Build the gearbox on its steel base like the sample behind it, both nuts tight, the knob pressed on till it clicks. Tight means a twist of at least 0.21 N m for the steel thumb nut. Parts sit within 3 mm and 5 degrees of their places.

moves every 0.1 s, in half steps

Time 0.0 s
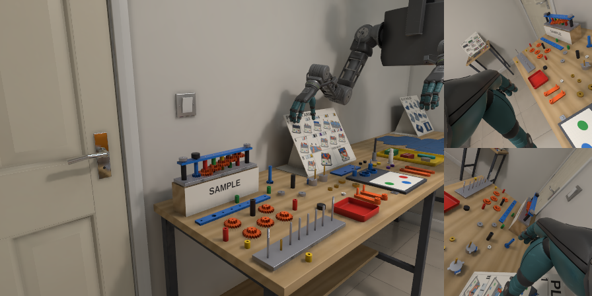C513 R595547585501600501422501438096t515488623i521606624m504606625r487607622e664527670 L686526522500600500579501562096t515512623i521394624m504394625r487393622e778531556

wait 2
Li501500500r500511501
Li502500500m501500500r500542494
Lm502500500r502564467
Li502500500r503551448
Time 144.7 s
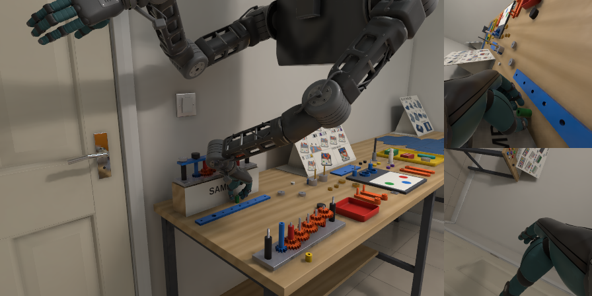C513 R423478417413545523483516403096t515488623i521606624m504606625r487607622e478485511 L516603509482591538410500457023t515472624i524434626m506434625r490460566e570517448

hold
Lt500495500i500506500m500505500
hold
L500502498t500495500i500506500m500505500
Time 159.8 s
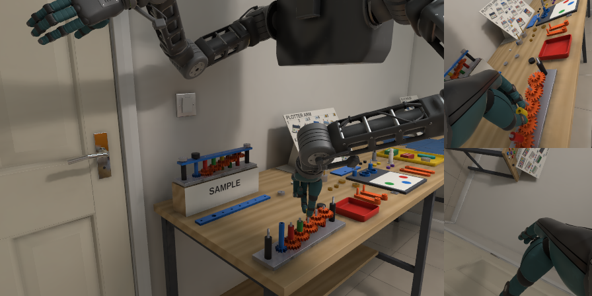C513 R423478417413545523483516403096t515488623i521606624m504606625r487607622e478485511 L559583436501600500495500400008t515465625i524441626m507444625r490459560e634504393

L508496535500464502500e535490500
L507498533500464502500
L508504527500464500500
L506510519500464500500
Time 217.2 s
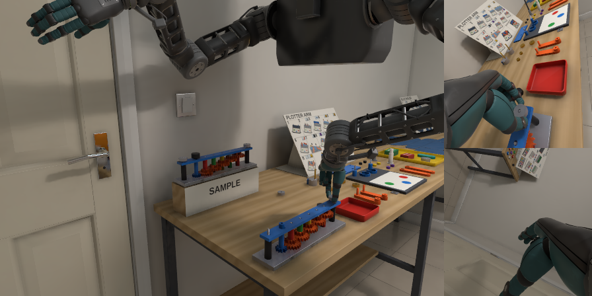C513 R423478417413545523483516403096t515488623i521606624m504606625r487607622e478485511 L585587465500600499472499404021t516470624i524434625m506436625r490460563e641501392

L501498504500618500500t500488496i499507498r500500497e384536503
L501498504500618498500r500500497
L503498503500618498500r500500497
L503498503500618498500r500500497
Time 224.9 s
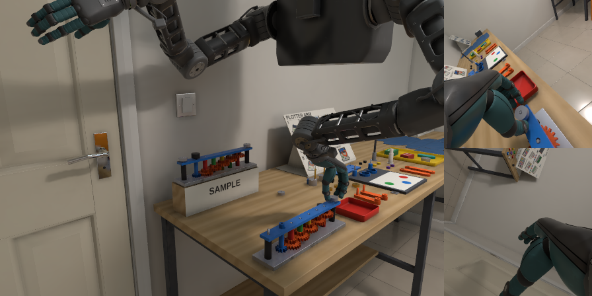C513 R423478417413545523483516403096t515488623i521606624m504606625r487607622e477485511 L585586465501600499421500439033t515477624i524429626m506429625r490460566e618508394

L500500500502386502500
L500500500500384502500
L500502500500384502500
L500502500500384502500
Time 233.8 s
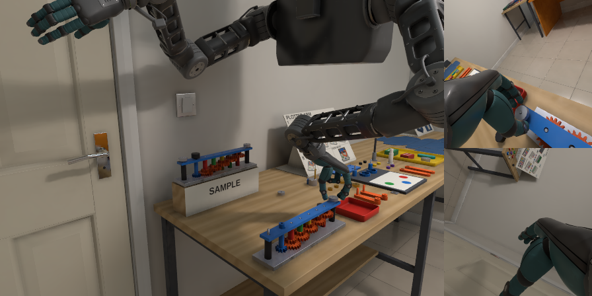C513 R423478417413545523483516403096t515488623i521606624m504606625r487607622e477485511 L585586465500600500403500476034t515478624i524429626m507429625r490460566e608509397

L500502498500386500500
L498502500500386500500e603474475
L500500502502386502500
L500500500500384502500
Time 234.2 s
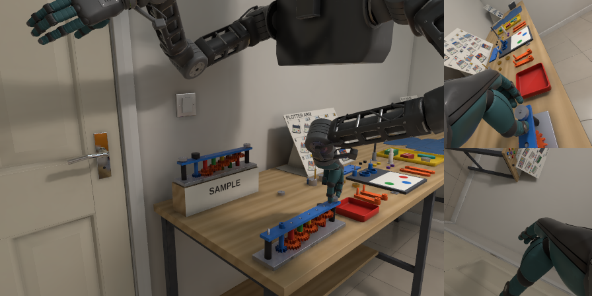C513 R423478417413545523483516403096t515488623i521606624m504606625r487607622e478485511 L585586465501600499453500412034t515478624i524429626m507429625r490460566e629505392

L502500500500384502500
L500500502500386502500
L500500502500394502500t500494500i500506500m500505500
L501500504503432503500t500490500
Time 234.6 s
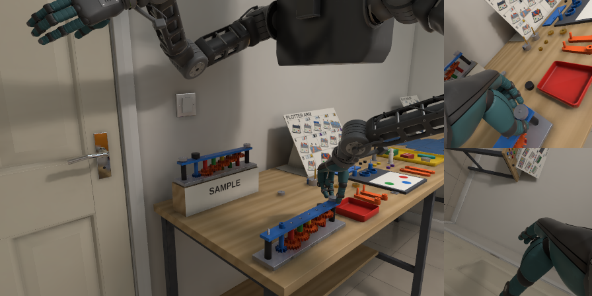C513 R423478417413545523483516403096t515488623i521606624m504606625r487607622e477485511 L585587465501600499529499404029t515475624i524432626m507431625r490460566e650497393

L499502504503474503500t500494500i500506500m500505500
L497504503500496502500t500496500i500506500m500505500
L498502502500508502500t500501500i500501500m500505500
L500502502498546500500t500495499i499503499m499501499
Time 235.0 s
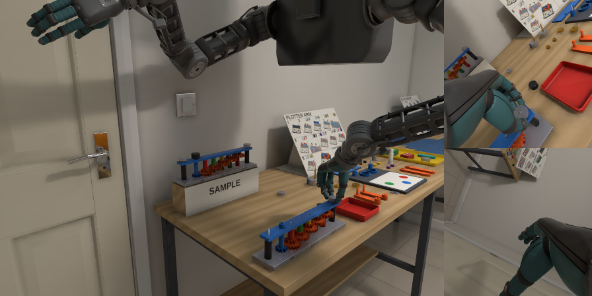C513 R423478417413545523483516403096t515488623i521606624m504606625r487607622e478485511 L585587465500600500529500404024t515474625i524435626m507436626r490460566e652496394

L500502502498588500500t501489497i499504498m499502498r500499498
L498500502500612500500t501484495i499508497m500504497r500500497
L500500502502618500500
L499498504502618498500i499508498m500505499r500500497
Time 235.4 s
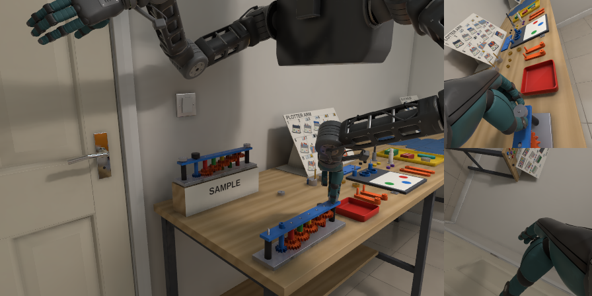C513 R423478417413544523483516403096t515488623i521606624m504606625r487607622e478485511 L585587465499600500453500412020t516471624i524435625m506436624r490460563e635503392

L501498504500618498500r500500497
L501498504500618500500t499486496e381526518
L503498503500618500500r500499497
L503498503498618500500
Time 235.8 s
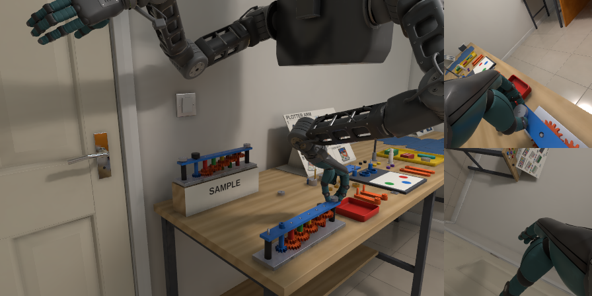C513 R423478417413544523483516403096t515488623i521606624m504606625r487607622e478485511 L585587465500600500403500476020t516471624i524436625m506436625r490459559e612508395

L503498503498618500500
L503498503500618500500m500504498r500499498
L503498503500618500500
L500498502498618500500
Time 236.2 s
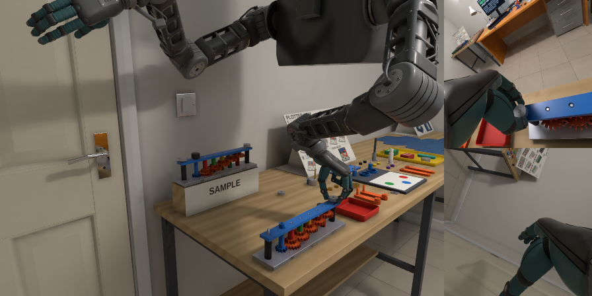C513 R423478417413544523483516403096t515488623i521606624m504606625r487607622e478485511 L585587464500600500417500556020t516471624i524435625m506436625r490458557e593509402

L500498502498610500500t499489497i499506498m500503499r500499499
L500496502500572500500t500497500i500502500m500501500r500500501
L502496502500530500500t500501500i500499500m500499500
Lt500504500i500497500m500498500r500501501
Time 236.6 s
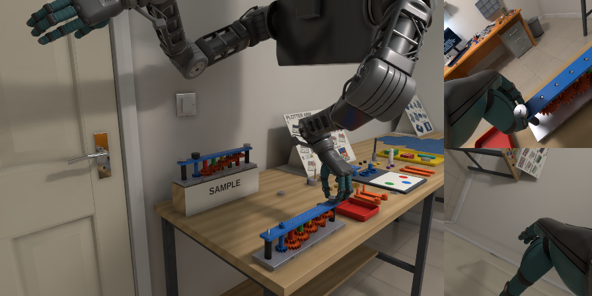C513 R423478417413545523483516403096t515488623i521606624m504606625r487607622e478485511 L586587464500600500448500585023t516472624i524434626m506435625r490458558e582507407

Lt500505500i500495500m500495500
Lt499506500i499494500m500494500r500501503
Lt499503500i500497500r500501505
Lr500501506
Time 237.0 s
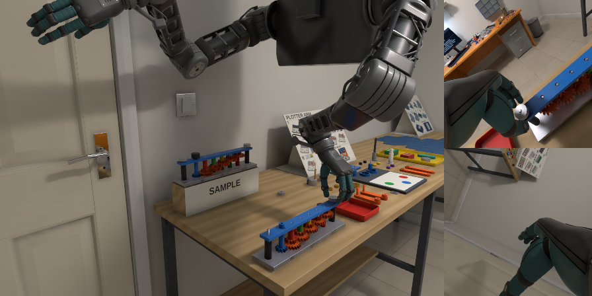C513 R423478417413545523483516403096t515488623i521606624m504606625r487607622e478485511 L586587464500600500448500585034t515478624i524428626m506429625r490459561e582507407

Lr500501505
L500498498
L500496498500492500500
L500498498500452500500r500500501
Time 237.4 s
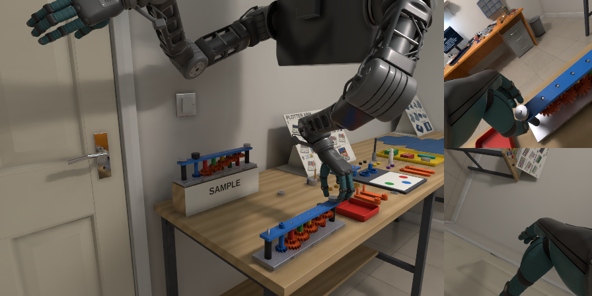C513 R423478417413545523483516403096t515488623i521606624m504606625r487607622e478485511 L585586464500600500444500583034t515477624i524428626m506429625r490460565e582507407

L500500500500410500500
L500500498500388498500
L500500500500384498500
L500500500500384500500
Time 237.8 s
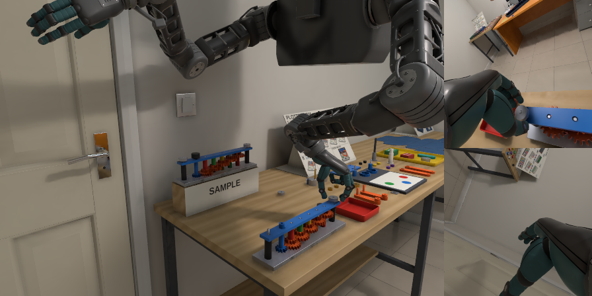C513 R423478417413545523483516403096t515488623i521606624m504606625r487607622e477485511 L585586465500600499401501517034t515477624i524429626m506429625r490460566e597510401

L500500500500386500500
L500500498500386500500
L498500498500384502500
L500500500500384502500
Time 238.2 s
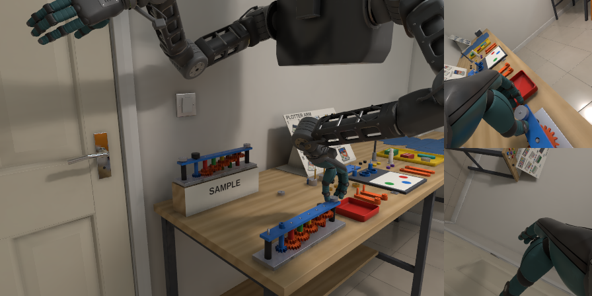C513 R423478417413545523483516403096t515488623i521606624m504606625r487607622e477485511 L585586465500600499421500438034t515477624i524429626m506429625r490460566e618508394

L500500500502386502500
L500502500502386502500
L500502500500384502500
L500500502500384502500
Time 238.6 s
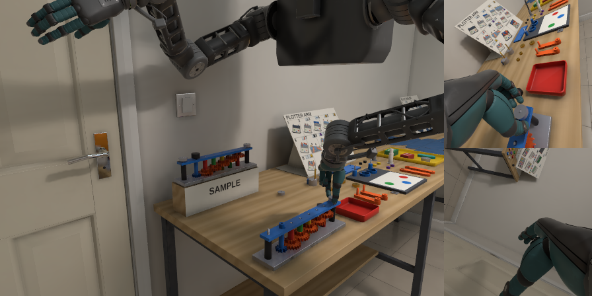C513 R423478417413545523483516403096t515488623i521606624m504606625r487607622e477485511 L585587465501600499493499400034t515477624i524429626m506429625r490460566e641501392

L500498502500392502500
L502498502503432503500
L501498504
L498500502500496502500
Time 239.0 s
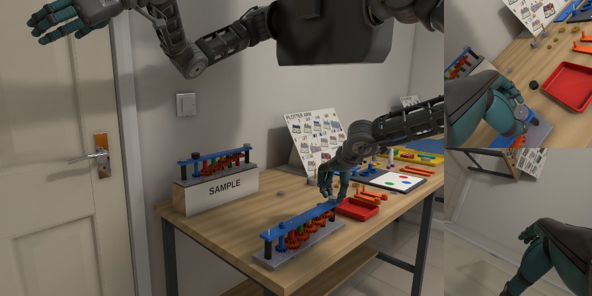C513 R423478417413545523483516403096t515488623i521606624m504606625r487607622e478485511 L585586465500600500533500406034t515477624i524429626m506429625r490460566e653496394

hold
L500500502
Lt500495500i500507499m500505500
L498502502t500490500m500510500
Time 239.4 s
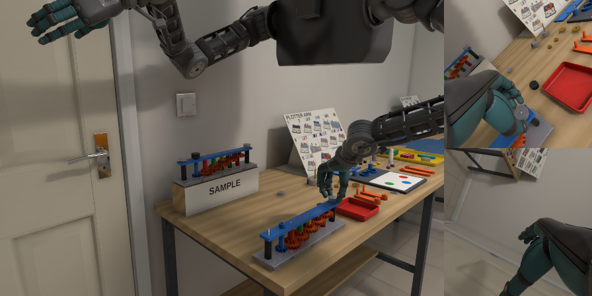C513 R423478417413545523483516403096t515488623i521606624m504606625r487607622e478485511 L585586465500600500534500406029t515475624i524432625m506431625r490460566e653496394

Lt500496500m500504500
L500502502t500501500i499504500m500505500
L500502502500506500500t500497499i499500500m500501499e488500494
L500502502500536500500t501490498i499502500m500504499r500500499e465508489
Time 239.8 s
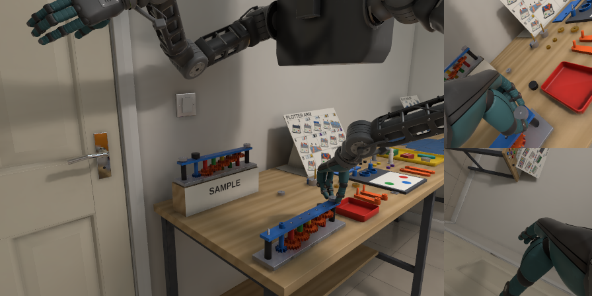C513 R423478417413545523483516403096t515488623i521606624m504606625r487607622e478485511 L585587465500600500530500405023t515474624i523435625m506436625r490460566e652496394

L500502500500570500500t502484496i499503499m500505498r500500497
L498500502500588500500t501485496i499506498m500506498
L498500502500592500500i499507498m500506498r500500497
L500500502500592500500r500500497
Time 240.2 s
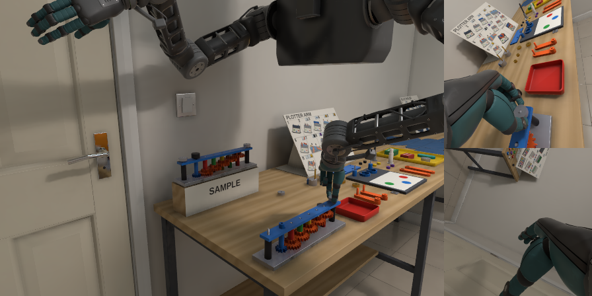C513 R423478417413545523483516403096t515488623i521606624m504606625r487607622e478485511 L585587465500600500469500405021t516472624i523435625m506437625r490460562e639501392

L500498502500592500500t499486496
L500498502500592498500r500499497
L500498502500586498500t499490498i500505499m500504499r500500498
L500498502500556498500t500496499i500502499m500502499r500500501
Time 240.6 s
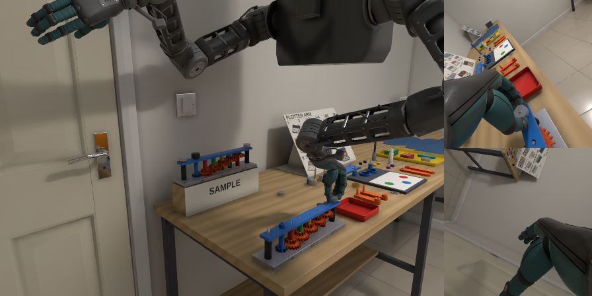C513 R423478417413544523483516403096t515488623i521606624m504606625r487607622e478485511 L585587465500600500420500440021t516472624i524435625m506437625r490459559e622507393

Lt500501500i500499500m500499500
Lt500503500i499497500m500497500
Lt500504500i500495500m500495500
Li500496500
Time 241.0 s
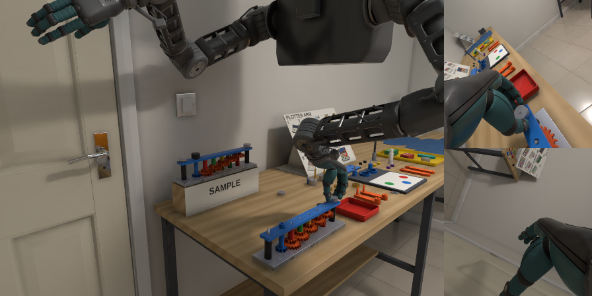C513 R423478417413545523483516403096t515488623i521606624m504606625r487607622e478485511 L585587465500600500417500444029t517475624i523431625m506433625r490460561e619507394

Lt500502500m500496500r500500501
Lt499501500i500499500m500497500r500500503
Lt499501500r500500504
L500498500i500499500
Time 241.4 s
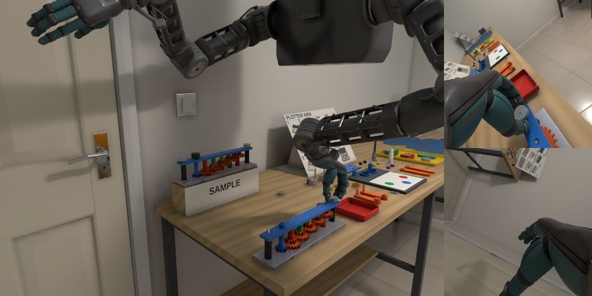C513 R423478417413545523483516403096t515488623i521606624m504606625r487607622e478485511 L585587465500600500417500444033t516477624i523429625m506429625r490460564e619508394

L500496500500494500500t499501500m500499500
L500496500500460500500r500500501
L500500500500422500500
L502502498500402500500
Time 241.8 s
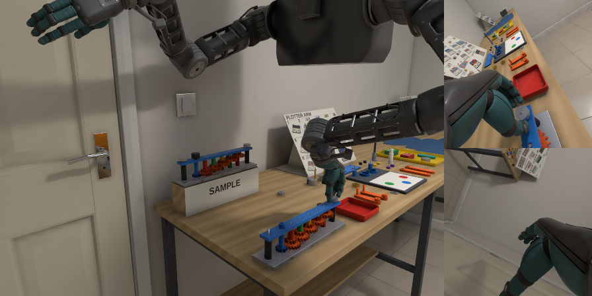C513 R423478417413545523483516403096t515488623i521606624m504606625r487607622e478485511 L585586465500600500443500418034t515478624i523429625m506429625r490460566e626506393

L500500498500398500500
L500500498500396500500
L500500498500404502500
L502500500500438502500
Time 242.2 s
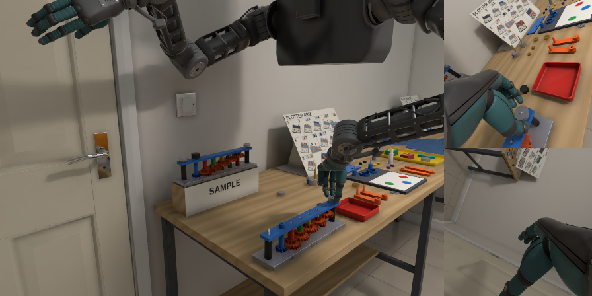C513 R423478417413545523483516403096t515488623i521606624m504606625r487607622e478485511 L585586465501600500508500400034t515478624i523429625m506429625r490460566e645499393

hold
L498500500
hold
hold
L500502500500502500500
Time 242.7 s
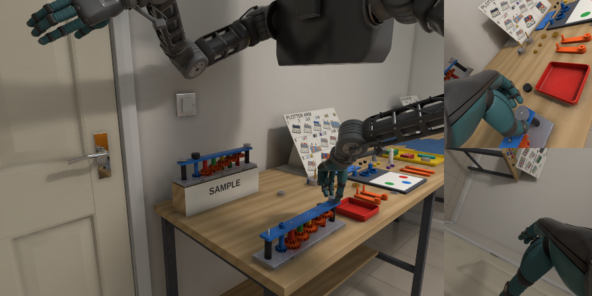C513 R423478417413545523483516403096t515488623i521606624m504606625r487607622e478485511 L585586465500600500513500401034t515478624i523429625m506429625r490460566e648498393

L500504498500504500500t500494500i500505500m500505500
L500504498t500488500i500511500m500512500
L500504500i500511500
Lt500496499i500501500m500501500
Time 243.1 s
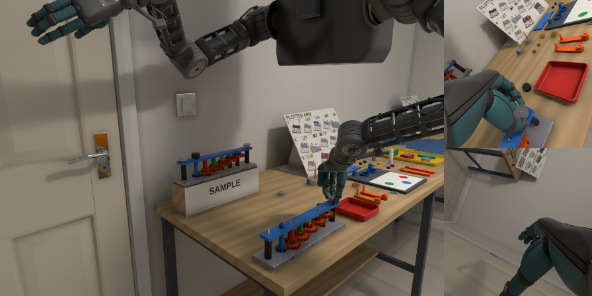C513 R423478417413545523483516403096t515488623i521606624m504606625r487607622e478485511 L585587465500600500511500401021t515472625i524435626m506437626r490460566e648498393

L500502500t502481493i498506497m500504496r500500498
Lt504466485i498513494m499511493r500500497
Lt505461481i497518493m499515492
Lt505464482r500500497
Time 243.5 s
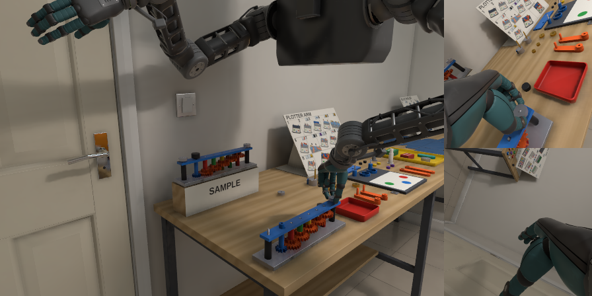C513 R423478417413545523483516403096t515488623i521606624m504606625r487607622e478485511 L585587464500600499511499401019t515469624i524435625m505436624r490460563e648498393

Lt505463482i497521493m500517493r500500497
hold
Li497521492r500499497
hold
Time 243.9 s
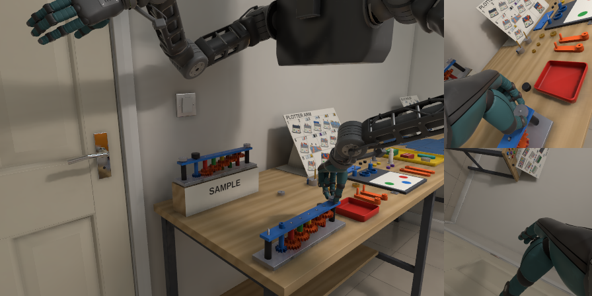C513 R423478417413545523483516403096t515488623i521606624m504606625r487607622e478485511 L585587465500600500511500401018t515469624i524435625m506437624r490459560e648498393

hold
Lt505462481r500499497
L498500502500504500500e491500496
L498500502500526500500
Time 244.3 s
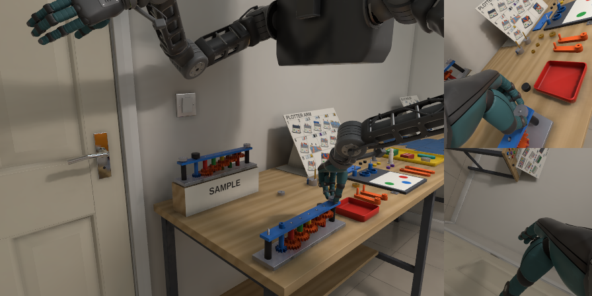C513 R423478417413545523483516403096t515488623i521606624m504606625r487607622e478485511 L585587465500600499508499400018t516469624i523435625m506437624r490458556e647498393

L498500502500550500500
L501500504500562500500
L501500504500564500500
L502500502500566500500
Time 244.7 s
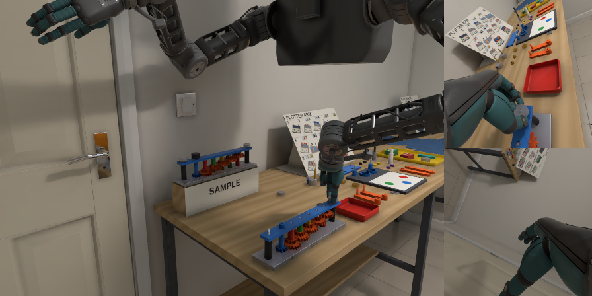C513 R423478417413545523483516403096t515488623i521606624m504606625r487607622e478485511 L585587465500600499465499406018t517470624i523435625m506438624r490458556e637502392

L502500502500566500500t502462481m499515493r500499500
L502498502500562498500
L502498502500560498500
L502498502500558498500
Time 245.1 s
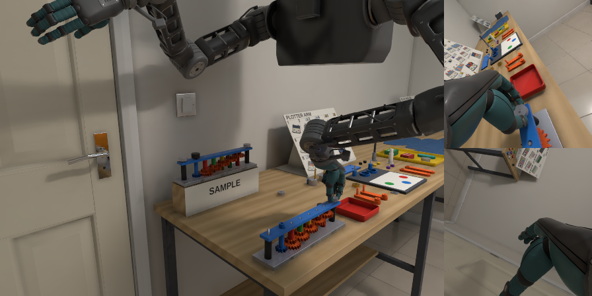C513 R423478417413544523483516403096t515488623i521606624m504606625r487607622e478485511 L585587465500600500428500431018t517469624i522435625m505438624r490457556e625506393

L502498502500558500500
L502498502500558500500t501462481
L502498500500558500500
L502498500500558500500
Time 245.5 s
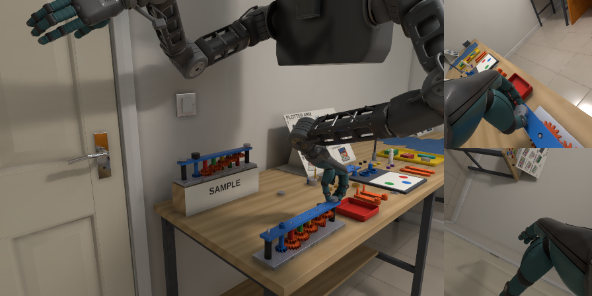C513 R423478417413544523483516403096t515488623i521606624m504606625r487607622e478485511 L585587464500600500406500466018t516469624i522435625m505438624r490457556e614509395

L502498502500558500500
L502498502500558498500
L502498500500554498500
L502498500500534500500
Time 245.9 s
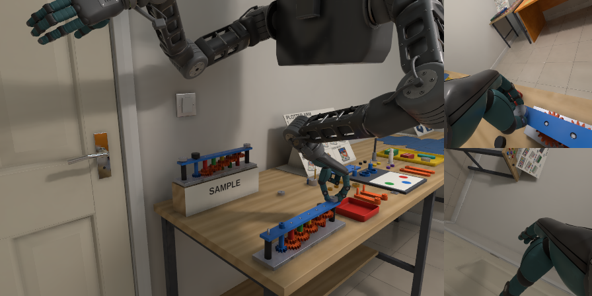C513 R423478417413544523483516403096t515488623i521606624m504606625r487607622e478485511 L585587464500600500400500505018t515469624i522435625m504438624r490457556e604510399

hold
hold
Lt501462482
Lt500471488i499516495m501512495
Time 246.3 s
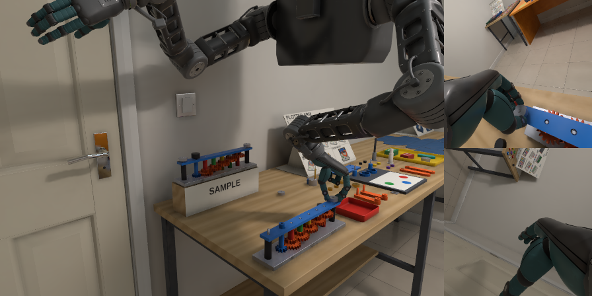C513 R423478417413545523483516403096t515488623i521606624m504606625r487607622e478485511 L585587464500600500400500506018t515469624i523435625m505437624r490457556e602510399

Lt500490497i500506498m500504498
Lt501501500i500499500m500499500
Lt501503500i499496500m499497500
Lt501504500i499495500m500495500
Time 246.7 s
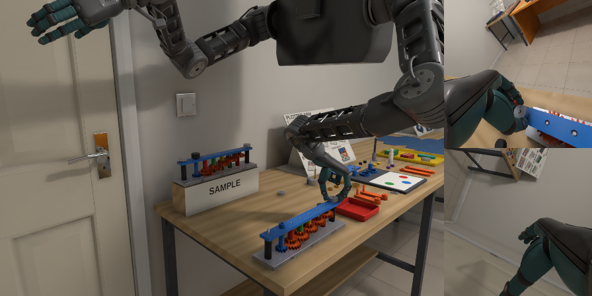C513 R423478417413545523483516403096t515488623i521606624m504606625r487607622e478485511 L585587464500600500400500506024t515473624i523432625m504435625r490457556e603510399

Lt500507500i500492500m501492500r500502504
Li501496500m501495500r500501505
Lt500503500i501500500m501497500r500501505
Lr500501506
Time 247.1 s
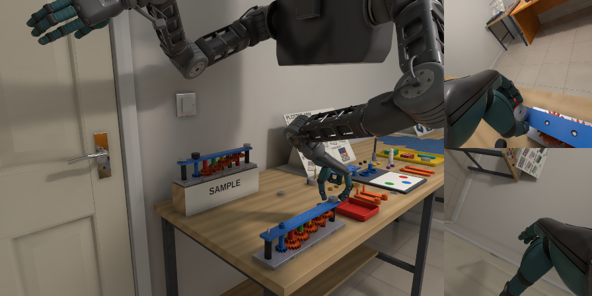C513 R423478417413545523483516403096t515488623i521606624m504606625r487607622e478485511 L585587464500600500400500506035t515478624i523428625m505429625r490458561e603510399

Lt500499500i500501500
L500498502r500501504
L500496502m501500500
L500494502
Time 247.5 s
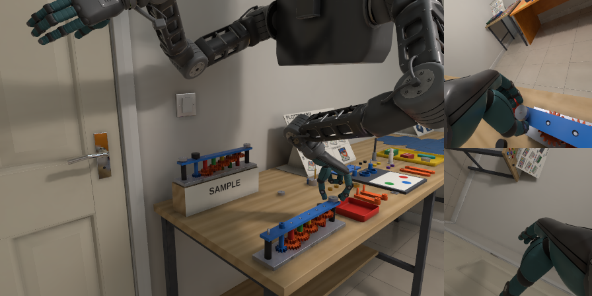C513 R423478417413545523483516403096t515488623i521606624m504606625r487607622e478485511 L585586465500600500400500506034t515478624i523429625m506429625r490460566e603510399

hold
hold
hold
L500500500500472500500
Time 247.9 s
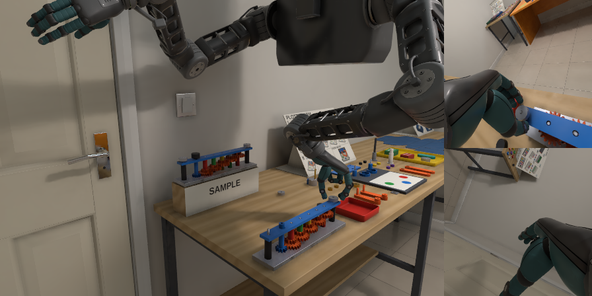C513 R423478417413545523483516403096t515488623i521606624m504606625r487607622e478485511 L585586465500600500400500505034t515478624i523429625m506429625r490460566e603510399

L500502500500444500500e541492483
L502502498500430500500
L500502498500430500500
L500502498500442500500
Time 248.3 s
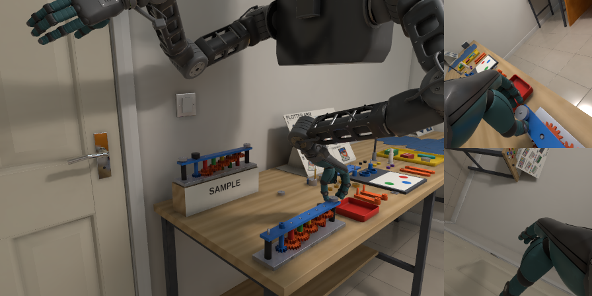C513 R423478417413545523483516403096t515488623i521606624m504606625r487607622e478485511 L585586465500600500410500457034t515478624i523429625m506429625r490460566e613508395

L500504498500456500500
L500504500500476500500
hold
L498500500
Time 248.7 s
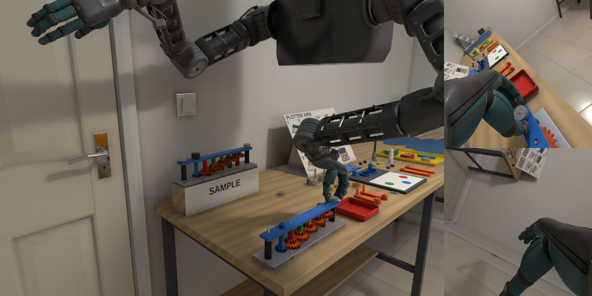C513 R423478417413545523483516403096t515488623i521606624m504606625r487607622e478485511 L586587465500600500417500444034t515478624i523429625m506429625r490460566e618507394

Lt500495500i500505500m500505500
Lt500489500i500511500m500511500
L500502500t500489500i500511500m500511500
Lt500496499i500501500m500501500
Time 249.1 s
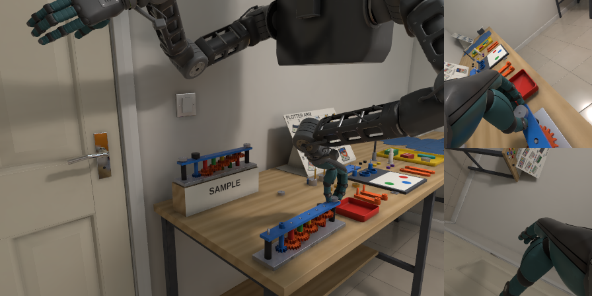C513 R423478417413545523483516403096t515488623i521606624m504606625r487607622e478485511 L585587465500600500417500445022t515472625i524436626m507436626r490460566e618507394

L500502500t502482494i499507497m499505497r500500498
Lt504467485i498514494m499512493r500500497
Lt505462481i497519492m499517491
Lt505464482i497518493r500500497
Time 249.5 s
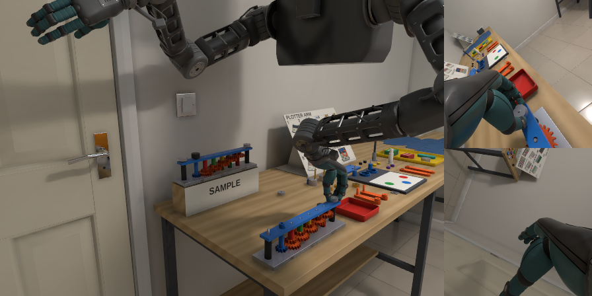C513 R423478417413545523483516403096t515488623i521606624m504606625r487607622e478485511 L585587464500600500417500445019t515469623i524436625m506436624r490460563e618507394

Lt505463482i496520493m499518492r500500497
hold
Lr500499497
hold
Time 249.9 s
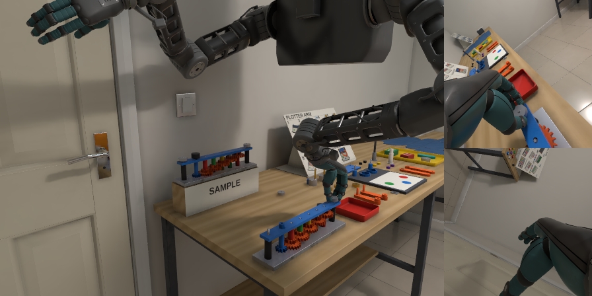C513 R423478417413545523483516403096t515488623i521606624m504606625r487607622e478485511 L585587464500600499417500445018t515470624i523435625m504437624r490459559e618507394

hold
Lr500499497
L500500502500504500500
L502500502500522500500
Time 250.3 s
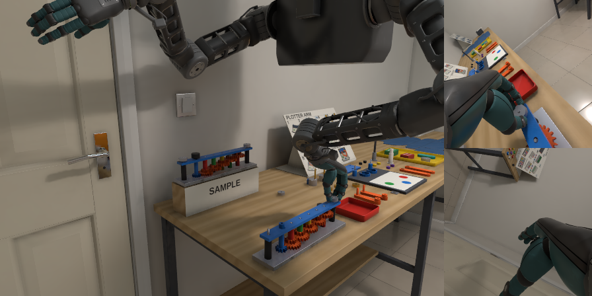C513 R423478417413545523483516403096t515488623i521606624m504606625r487607622e478485511 L585587464500600499415500447018t516470624i523435625m504437624r490458556e618507394

L502500502500544500500
L502500502500556500500
L502500502500558500500t501462482i498521492m501515493r500499499
L502500500500558500500
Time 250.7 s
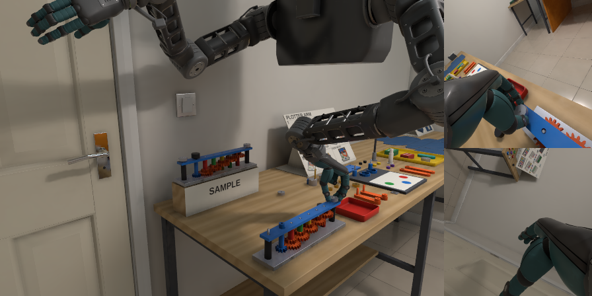C513 R423478417413544523483516403096t515488623i521606624m504606625r487607622e478485511 L585587465500600500401500483018t519470624i522435625m505438624r490457556e609509397

L502498500500558500500
L502500500500558500500t499462482
L502500498500558500500
L502500498500558500500
